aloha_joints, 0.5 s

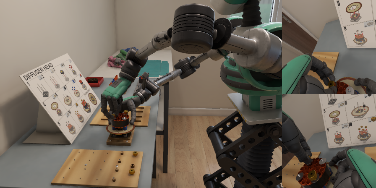R joints 54 34 -70 102 24 -27 103, 526 91 878, 2 86 -50, 100 -1 2, 47, tips 18 5 124, 15 89 125, 6 44 74, -10 40 66, -21 39 59. L joints 122 29 -121 103 72 -82 116, 545 135 930, -1 0 -100, -75 -67 0, 8, tips 16 -35 124, 23 -58 124, 6 -57 124, -10 -42 57, -22 -41 52. Torso joints 231. Base. Camera 375 927 1296, 8 -94 -34, -100 -8 -2
[2.121, 0.509, -2.116, 1.790, 1.254, -1.427, 2.018, 0.09, 0.016, -0.035, 0.124, 0.023, -0.058, 0.124, 0.006, -0.057, 0.124, -0.010, -0.042, 0.057, -0.022, -0.041, 0.052, 0.948, 0.593, -1.230, 1.789, 0.425, -0.477, 1.793, 0.48, 0.018, 0.005, 0.124, 0.015, 0.089, 0.125, 0.006, 0.044, 0.074, -0.010, 0.040, 0.066, -0.021, 0.039, 0.059, 0.231, 0.000, 0.000, 0.000]

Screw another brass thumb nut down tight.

[2.168, 0.837, -2.185, 1.909, 1.268, -0.746, 0.891, 0.00, 0.015, -0.048, 0.120, 0.022, -0.053, 0.123, 0.006, -0.054, 0.122, -0.010, -0.043, 0.055, -0.021, -0.041, 0.052, 0.948, 0.591, -1.237, 1.778, 0.431, -0.475, 1.789, 0.49, 0.016, 0.005, 0.124, 0.014, 0.089, 0.125, 0.006, 0.044, 0.074, -0.010, 0.040, 0.066, -0.021, 0.039, 0.059, 0.233, 0.000, 0.000, 0.000]
